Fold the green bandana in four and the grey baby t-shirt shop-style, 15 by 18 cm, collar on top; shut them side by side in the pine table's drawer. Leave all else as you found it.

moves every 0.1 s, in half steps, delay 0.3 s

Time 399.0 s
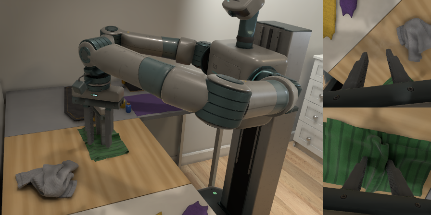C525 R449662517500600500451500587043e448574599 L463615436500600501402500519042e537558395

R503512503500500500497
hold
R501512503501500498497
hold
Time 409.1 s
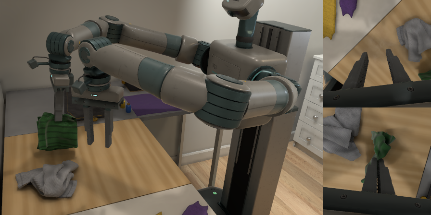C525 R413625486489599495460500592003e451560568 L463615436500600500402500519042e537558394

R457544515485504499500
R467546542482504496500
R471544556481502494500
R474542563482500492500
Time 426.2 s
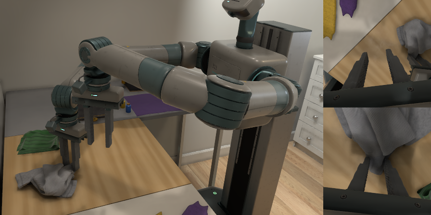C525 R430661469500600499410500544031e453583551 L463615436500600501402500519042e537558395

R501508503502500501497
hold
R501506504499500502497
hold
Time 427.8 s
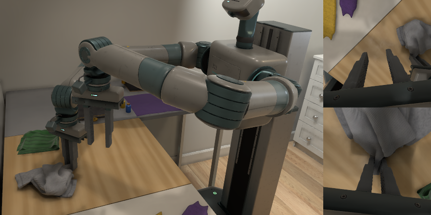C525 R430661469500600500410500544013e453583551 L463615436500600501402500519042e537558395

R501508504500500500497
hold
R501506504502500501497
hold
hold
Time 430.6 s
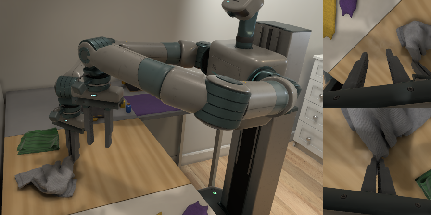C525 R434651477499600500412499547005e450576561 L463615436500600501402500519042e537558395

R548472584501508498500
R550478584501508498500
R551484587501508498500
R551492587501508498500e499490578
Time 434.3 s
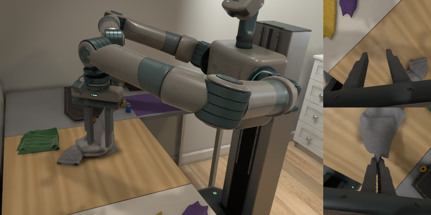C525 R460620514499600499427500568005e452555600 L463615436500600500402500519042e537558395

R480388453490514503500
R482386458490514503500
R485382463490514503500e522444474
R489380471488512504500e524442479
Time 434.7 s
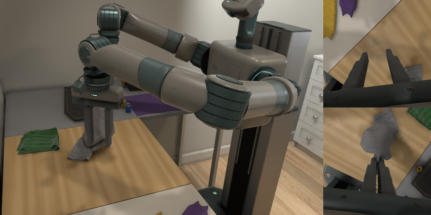C525 R457603507498600494432503573005e454547595 L463615436500600500402500519042e537558395

R491378476487512506500e526442486
R494378481485514506500e526446492
R497378484485514506500
R496378486485514506500
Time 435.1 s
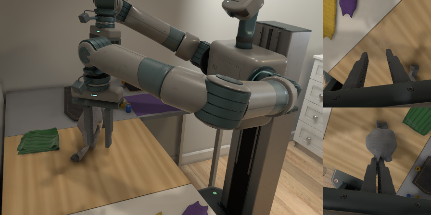C525 R454584501495599488437506577005e458538592 L463615436500600501402500519042e537558395

R498378489485514508500
R499386491485512506500
R500404494487510506500
R501432498e518472496
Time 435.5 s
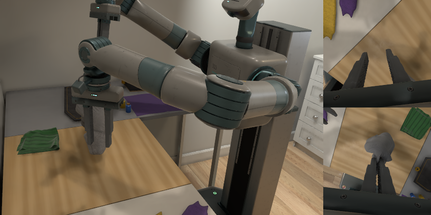C525 R453565499491598481443510581005e462529591 L463615436500600501402500519042e537558395

R500460500495504503500
hold
hold
hold
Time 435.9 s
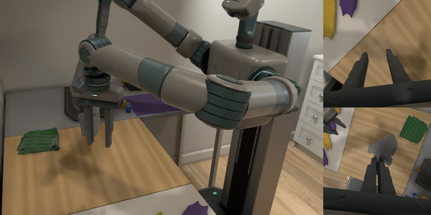C525 R453553498488596476446513583005e466524590 L463615436500600501402500519042e537558395

hold
hold
hold
hold
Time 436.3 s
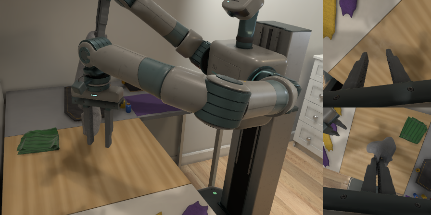C525 R453552498488596476446514583005e466523590 L463615436500600501402500519042e537558395

hold
hold
hold
hold
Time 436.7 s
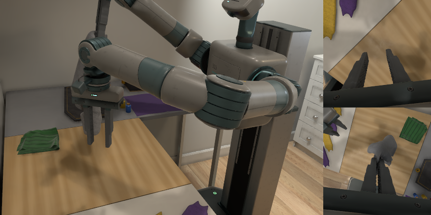C525 R453552498488596476446514583005e466523590 L463615436500600501402500519042e537558395

hold
hold
hold
hold
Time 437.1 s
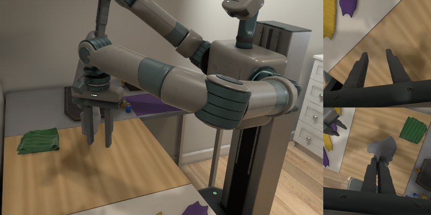C525 R453552498488596476446514583005e466523590 L463615436500600501402500519042e537558395

hold
hold
hold
hold
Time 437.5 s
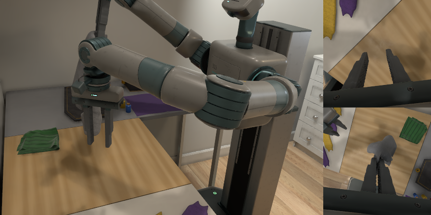C525 R453552498488596476446514583005e466523590 L463615436500600501402500519042e537558395

hold
hold
hold
hold
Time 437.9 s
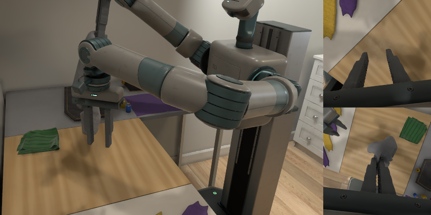C525 R453552498488596476446514583005e466523590 L463615436500600501402500519042e537558395

hold
hold
hold
hold
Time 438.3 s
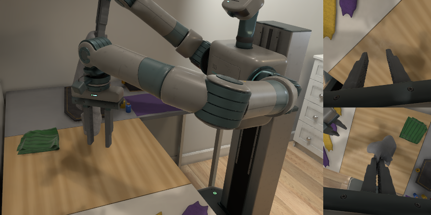C525 R453552498488596476446514583005e466523590 L463615436500600501402500519042e537558395

hold
hold
hold
hold
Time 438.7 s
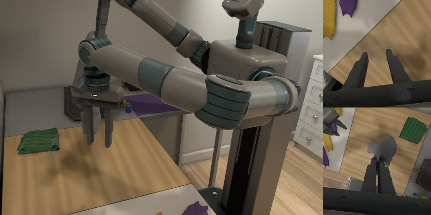C525 R453552498488596476446514583005e466523590 L463615436500600501402500519042e537558395

hold
hold
hold
hold
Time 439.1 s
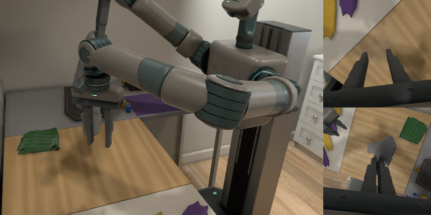C525 R453552498488596476446514583005e466523590 L463615436500600501402500519042e537558395

hold
hold
hold
hold
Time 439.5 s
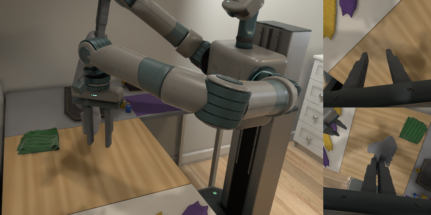C525 R453552498488596476446514583005e466523590 L463615436500600501402500519042e537558395

hold
hold
hold
hold
hold
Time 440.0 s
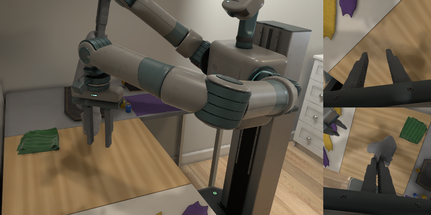C525 R453552498488596476446514583005e466523590 L463615436500600501402500519042e537558395

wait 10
L505494504503496503500
L510488508509490505500
L514480513516480510500
L520472517523474514500
L523470520526470515500
L523468520528468516500
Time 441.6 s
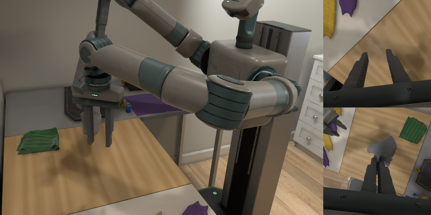C525 R453552498488596476446514583005e466523590 L463614436498600503401498516042e539558393

L522468522530468517500
L521468524530468517500
L521470524530468517500
L521470524529468514500
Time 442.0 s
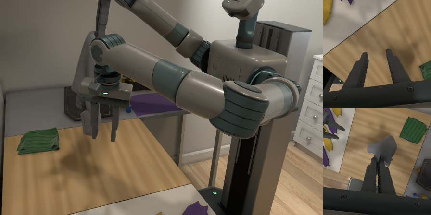C525 R453552498488596476446514583005e466523591 L467609439487598517401488497042e548560386

L522472522531468515500
L522472522531468515500
L522474522530468517500
L520474522528468516500
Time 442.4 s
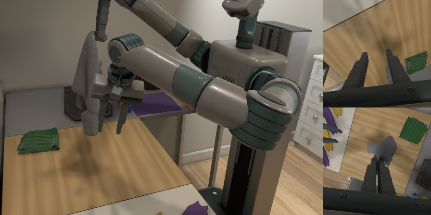C525 R453552498488596476446514583005e466523590 L470605443475592529405481477042e557563381

L520476523530470517500
L520476523532472517500e565522476
L521476526534478518500
L520476528537484521500
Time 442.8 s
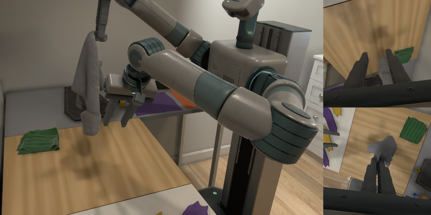C525 R453552498488596476446514583005e466523590 L473601446461584537412478457042e568566376

L519476530539488522500
L519476530539490522500
L519476532541492522500
L518476534541492522500
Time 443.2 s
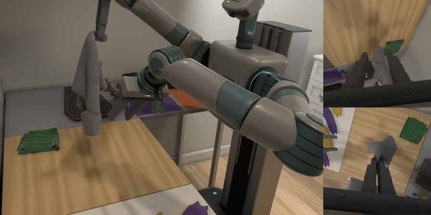C525 R453552498488596476446514583005e466524590 L475598449449573546419479445042e579571372

L518476535541492522500
L517476537539490522500
L516476539539490522500
L516476539538490524500
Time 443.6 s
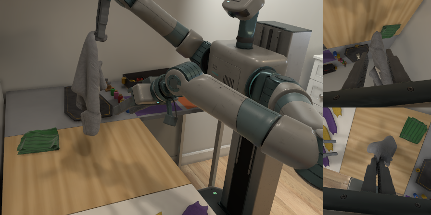C525 R453552497488596476446514583005e466524590 L478595454439555557425483436042e589578369

L516478539540490524500
L516478539538492524500
L517480537537492521500
L517482537533494520500
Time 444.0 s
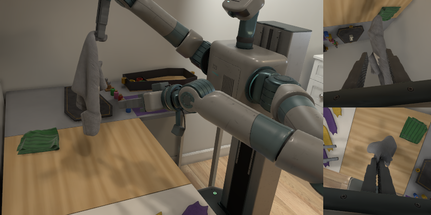C525 R453552498488596476446514583005e466524590 L480591460430534563431488429042e596584369

L515486537532496517500
L514488532526496515500
L511490523521496511500
hold
